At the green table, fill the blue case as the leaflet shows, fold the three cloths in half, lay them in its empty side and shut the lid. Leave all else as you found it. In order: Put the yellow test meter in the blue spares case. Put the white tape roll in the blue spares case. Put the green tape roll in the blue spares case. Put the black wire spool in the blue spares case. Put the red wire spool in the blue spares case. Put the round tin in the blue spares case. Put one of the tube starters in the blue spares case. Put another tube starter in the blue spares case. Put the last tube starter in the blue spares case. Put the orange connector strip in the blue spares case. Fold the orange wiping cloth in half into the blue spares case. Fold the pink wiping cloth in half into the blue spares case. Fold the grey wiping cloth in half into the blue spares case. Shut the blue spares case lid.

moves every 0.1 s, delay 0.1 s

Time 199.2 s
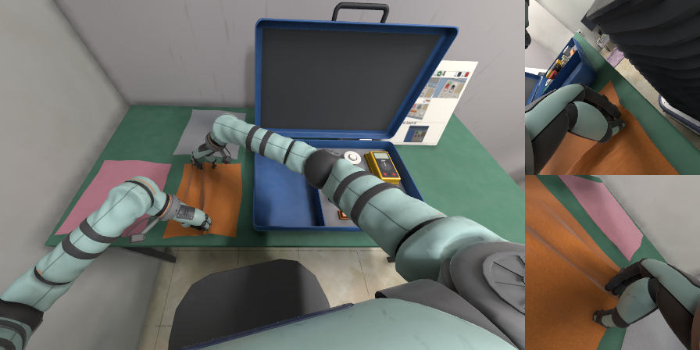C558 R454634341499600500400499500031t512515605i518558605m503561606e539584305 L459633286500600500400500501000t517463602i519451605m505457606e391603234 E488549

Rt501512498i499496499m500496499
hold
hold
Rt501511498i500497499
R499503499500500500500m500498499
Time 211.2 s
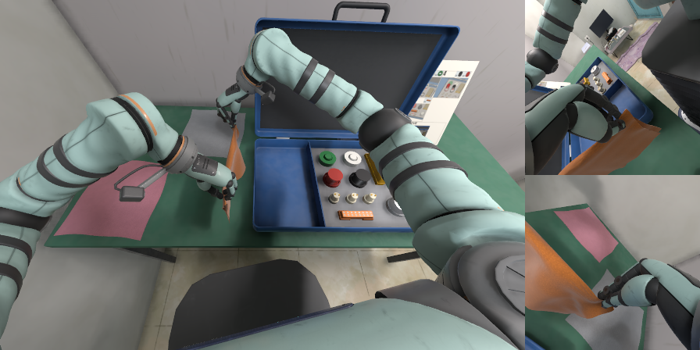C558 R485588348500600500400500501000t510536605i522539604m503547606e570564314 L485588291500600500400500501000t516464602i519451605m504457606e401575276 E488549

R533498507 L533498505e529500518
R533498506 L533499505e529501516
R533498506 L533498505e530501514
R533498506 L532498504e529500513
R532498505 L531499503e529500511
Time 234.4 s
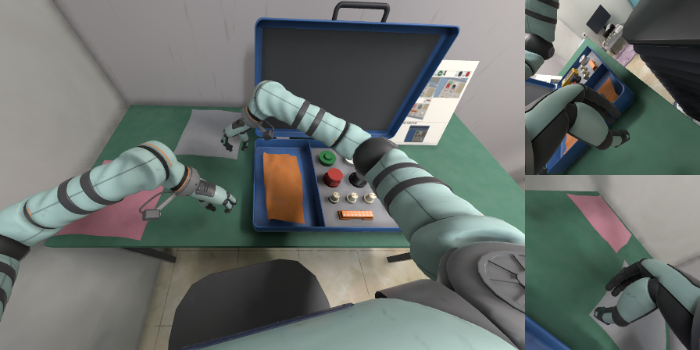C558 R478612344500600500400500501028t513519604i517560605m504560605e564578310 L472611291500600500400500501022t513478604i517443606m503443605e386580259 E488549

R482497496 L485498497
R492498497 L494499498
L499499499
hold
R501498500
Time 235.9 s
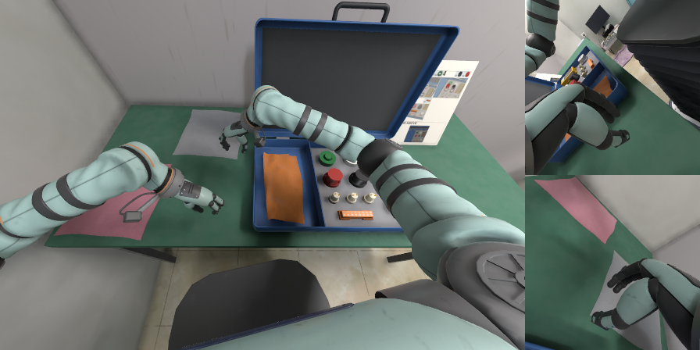C558 R484612343499600500405499531042t513512604i517567605m504567605e573579308 L468611290500600500400500501022t513478604i517443606m503443605e384579255 E488549

R520499501500515500500
R520499500500515500500
R519499500500515500500e514504494
R520499500500515499500
R520499500500516499500
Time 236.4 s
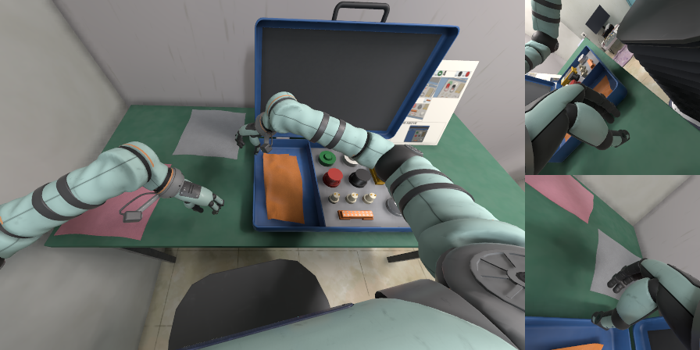C558 R495612344499600501418499558042t513512604i517567605m504567605e583580305 L468611290500600500400500501022t513478604i517443606m503443605e384579255 E488549

R520499501500516500500
R520499501500515500500
R519499500500515500500
R519499500500516500500
R520499500500516500500
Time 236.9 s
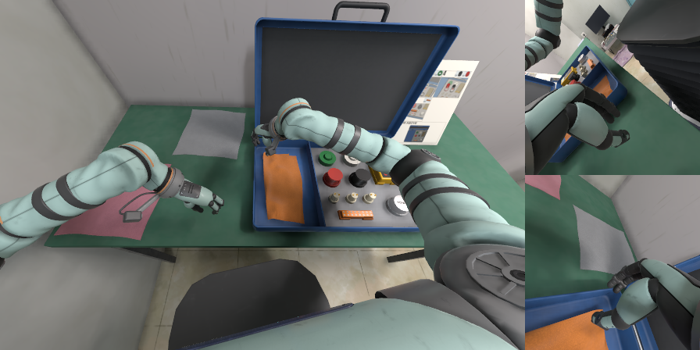C558 R506612345499600501440499580042t513512604i517567605m504567605e590580301 L468611290500600500400500501022t513478604i517443606m503443605e384579255 E488549

R520499500500515500500
R519500500500515500500
R519499501500516499500
R519499501500516499500
R520499500500515500500
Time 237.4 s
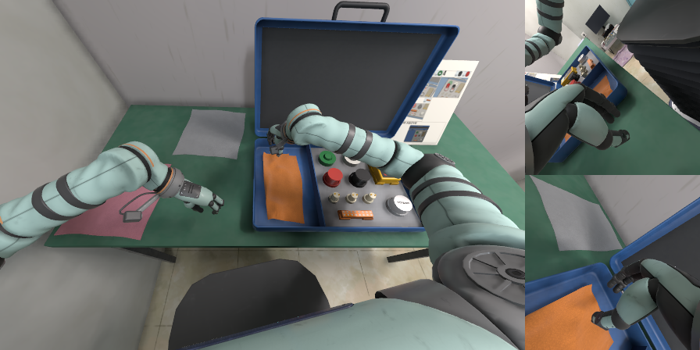C558 R517612345500600501466499594042t513512604i517567605m504567605e595579299 L468611290500600500400500501022t513478604i517443606m503443605e384579255 E488549

R520499500500515500500
R521502500500515500500
R523507501500515500500
R524514501500513499500
R523519501500510499500
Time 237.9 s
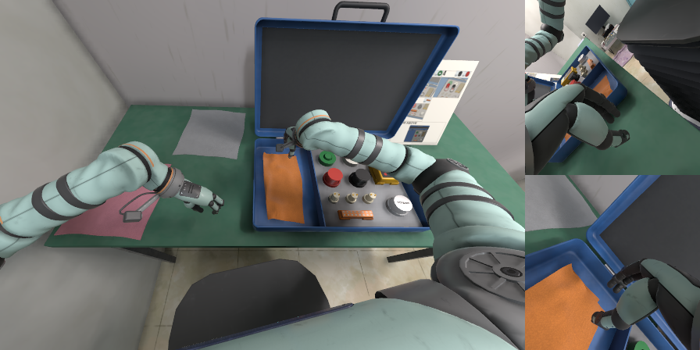C558 R529616346500600501494499600042t513512604i517567605m504567605e600580295 L468611290500600500400500501022t513478604i517443606m503443605e384579255 E488549

R517521500500507500500
R511522500500504500500
R505521499
R501518499
R500513499
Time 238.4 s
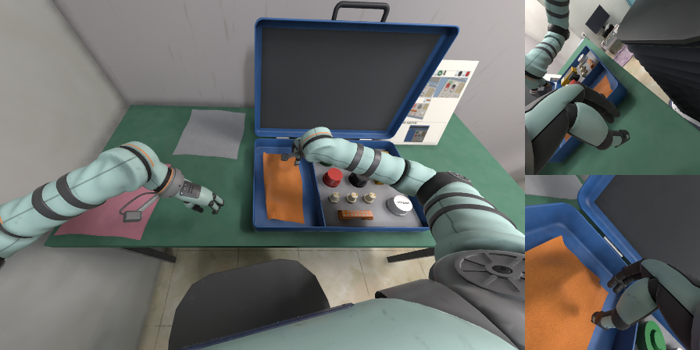C558 R535628347500600500501500600042t513512604i517567605m504567605e602585290 L468611290500600500400500501022t513478604i517443606m503443605e384579255 E488549

R500508499
R500504499
hold
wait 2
R499499499
R499501499
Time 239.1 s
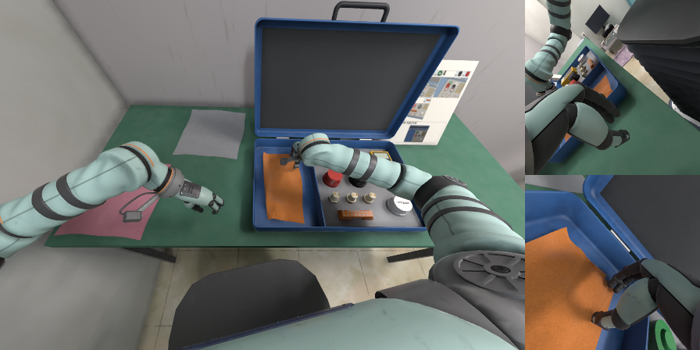C558 R535631347500600501501499600042t513512604i517567605m504567605e602586289 L468611290500600500400500501022t513478604i517443606m503443605e384579255 E488549

R500501499
R501501499
R500501499
R500501499
R500501499
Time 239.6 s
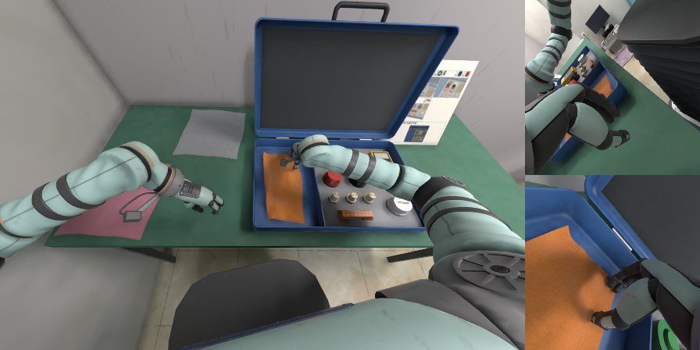C558 R534633347500600501501499600042t513512604i517567605m504567605e602587289 L468611290500600500400500501022t513478604i517443606m503443605e384579256 E488549

R500502499
hold
Ri501500501m500499501
hold
Rm499499501
hold
R500501499
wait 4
Rt500502501i501497500m500497500
Rt500508500i500491500m500491500
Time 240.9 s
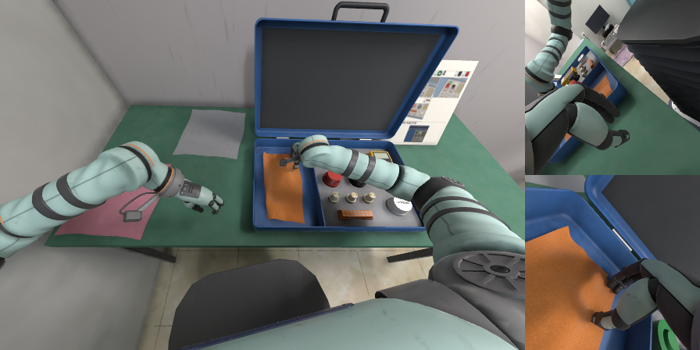C558 R534632347500600501501499600041t513512605i518566606m503566606e602587289 L468611291500600500400500501022t513478604i517443606m503443605e384579256 E488549

Rt500512500i500488500m500488500
Rt500512500i500494500m500494500
Rt500505500i500494500m500495500
Rt500502500i500497500m500499500
R501501499t501505498i500493498m500496499
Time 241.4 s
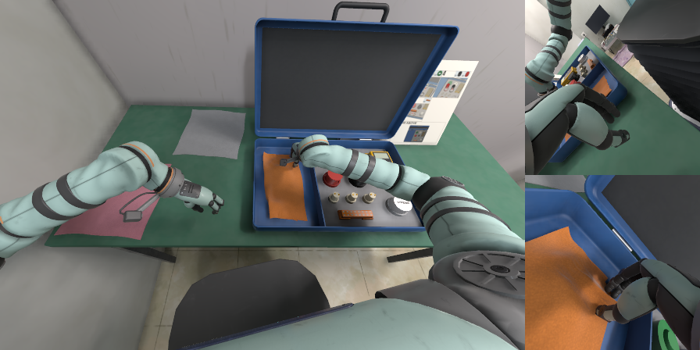C558 R534632347500600501501499600021t512522605i518556606m503555606e602587289 L468611291500600500400500501022t513478604i517443606m503443605e384579256 E488549

Rt501512496i500489497m500494498
Rt501514496i500489497m500494498
Rt501510497
Rt500504499i500497499
Rt500500501i499500500
Rt500498501i500501501m500500501
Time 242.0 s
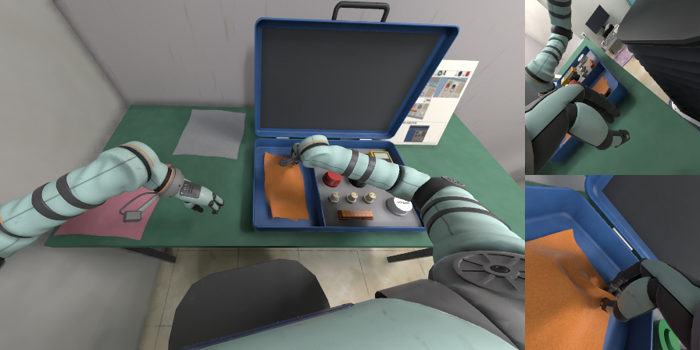C558 R535633347500600501501499600003t513532603i518546604m503549604e602587289 L468611290500600500400500501022t513478604i517443606m503443605e384579256 E488549

Rt500497501
R500500499t500497501i500501501
hold
Rt500504500i500498500m500498500
Rt501510497i500494498m500496499
Rt501512496i500493498m500496499
Rt501511496i499492497m500496499
hold
